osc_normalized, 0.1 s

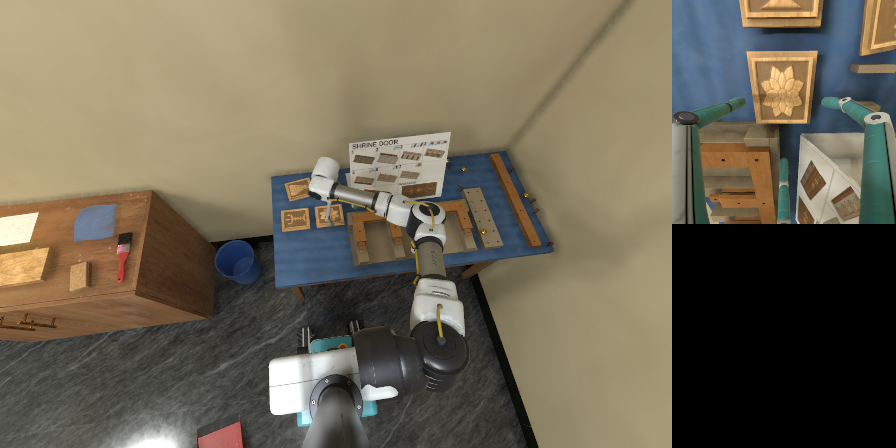R 621 -99 70, 0 -15 -99, 86 -50 8, 129, tips 0 -71 199, 61 35 199, -61 35 200. Base. Camera 42 -13 1156, 43 -5 -90, -13 -99 0

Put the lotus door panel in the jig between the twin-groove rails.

[-0.002, 0.000, -0.017, 0.000, 0.000, 0.000, -0.48, 0.000, 0.000, 0.000, 0.000, 0.000, 0.000, 0.000, 0.000, 0.000, 0.000, 0.000, 0.000]
